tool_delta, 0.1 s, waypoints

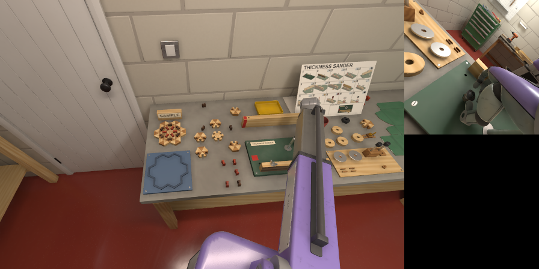R 533 795 516, 0 100 0, 26 0 -96, 16, tips 17 23 104, 17 73 105, 6 36 86, -9 31 78, -18 32 70. Base. Camera 831, 0 80 60, 100 0 0

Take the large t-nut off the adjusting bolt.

R500500500500500499492t501505500i501493500m500500500r501500499l500500501 B500500500
